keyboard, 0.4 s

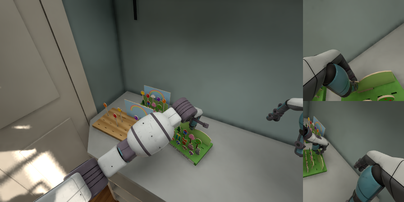R 444 362 305, 0 100 0, 13 0 99, 119, tips 21 -14 152, 30 130 154, 6 130 155. L 233 588 536, 7 99 8, -57 11 -82, 0, tips 21 -48 152, 25 -65 154, 9 -56 79. Base. Head 7 37. Camera 685, 0 61 79, 100 0 0

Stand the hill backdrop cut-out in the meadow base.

L> d1 f10 s1
